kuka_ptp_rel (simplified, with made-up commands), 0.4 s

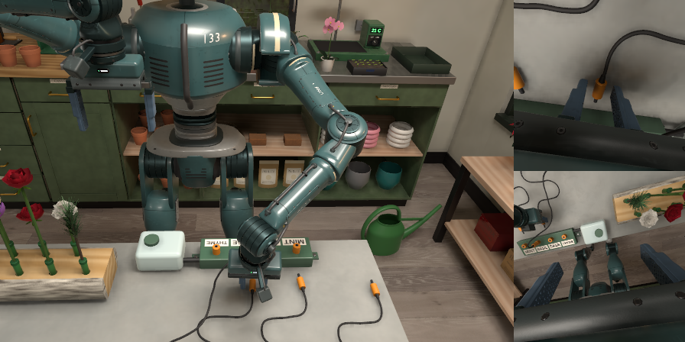R joints 126 31 -101 101 -59 92 -112, 405 -100 1229, 0 0 -100, 0 -100 0, 110. L joints 69 28 -98 74 88 -79 43, 453 156 841, -26 1 -97, -7 -100 1, 34. Torso joints 483. Base. Camera 1048 100 1562, -82 7 -56, 6 100 4

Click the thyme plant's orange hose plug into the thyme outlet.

R: PTP_REL {A1 -0.03, A2 -0.02, A3 -0.02, A4 -0.07, A5 -0.01, A6 0.01, A7 -0.05}
L: PTP_REL {A1 -0.67, A2 -0.29, A3 -0.12, A4 -0.65, A5 -0.33, A6 0.52, A7 -0.29}
L: GRIP(0.2)
